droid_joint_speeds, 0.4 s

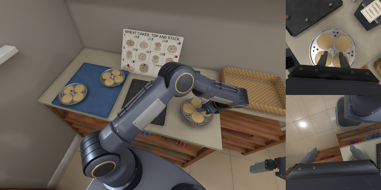R joints 8 -20 -3 126 -22 71 -4, 243 -315 266, 0 0 -100, 0 100 0, 110. L joints -33 73 14 62 -53 77 -52, 519 -90 98, 18 36 -91, 89 -45 0, 37. Torso joints 515. Base. Head 27 54. Camera 37 31 739, 52 27 -81, 45 -89 0

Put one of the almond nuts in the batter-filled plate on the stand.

[0.00, 0.00, 0.00, 0.00, 0.00, -0.01, 0.01, 0.00, 0.06, -0.31, 0.18, -0.18, 0.43, 0.37, 0.48, 0.66, 0.002, 0.000, 0.000, 0.000, 0.00, 0.00]
